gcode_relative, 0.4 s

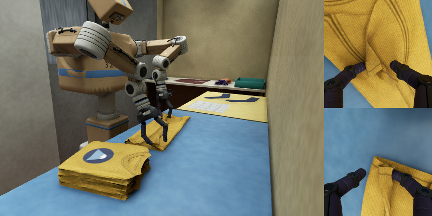R 450 -187 836, 46 1 -89, -86 -25 -45, 40, tips 0 -29 146, 0 28 147. L 326 129 839, 24 -8 -97, 91 -33 25, 39, tips 0 29 146, 0 -27 146. Base. Camera 797 -834 1169, -44 86 -26, 89 46 2

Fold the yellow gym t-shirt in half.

T1 G91 G1 X-7.1 Y-0.5 Z1.7 A0.4 B6.0 C-0.8 S40.4
T2 G91 G1 X-6.4 Y-1.0 Z1.1 A-0.5 B4.5 C1.2 S39.8
